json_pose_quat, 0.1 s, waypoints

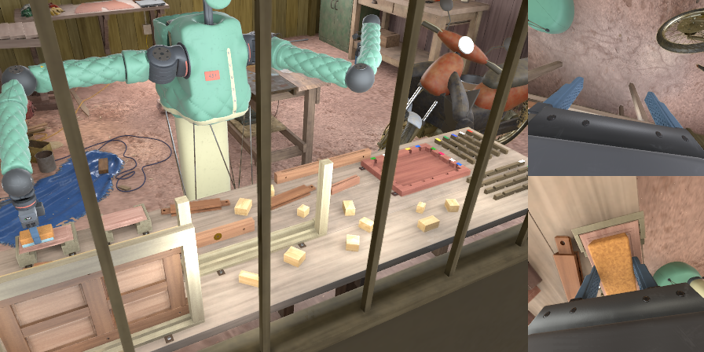R 517 -880 73, 0 0 -100, -100 8 0, 54. L 246 765 285, 0 0 -100, 0 100 0, 110. Base. Camera 1905 -813 1038, -73 43 -54, 51 86 0
{"right": {"position": [0.517, -0.880, 0.073], "rotation": [0.002, -0.677, 0.736, -0.001], "gripper": 0.054}, "left": {"position": [0.246, 0.765, 0.285], "rotation": [0.001, 0.000, -1.000, 0.000], "gripper": 0.110}, "base": [0.000, 0.000, 0.000]}

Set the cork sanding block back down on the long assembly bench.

{"right": {"position": [0.522, -0.825, 0.071], "rotation": [0.001, -0.679, 0.734, 0.001], "gripper": 0.044}, "left": {"position": [0.247, 0.766, 0.284], "rotation": [0.000, 0.000, -1.000, 0.000]}}
